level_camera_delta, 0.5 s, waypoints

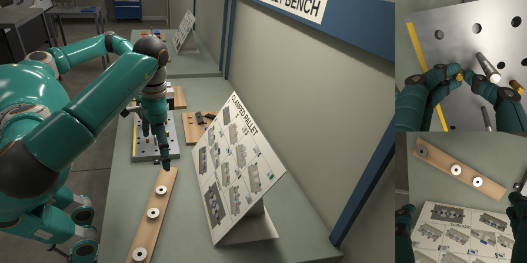R -89 403 520, 0 100 0, -40 0 92, 126, tips 0 -75 146, 12 74 147, -12 74 147. L -208 614 1005, 0 100 1, 100 0 -4, 2, tips 0 12 145, 12 -9 147, -12 -6 147. Base. Camera 663, 2 56 83, 100 -3 0

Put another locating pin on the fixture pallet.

R500500500500500500500i500500500m500500500 L500500500500499500513t500507500i500493500m500491500
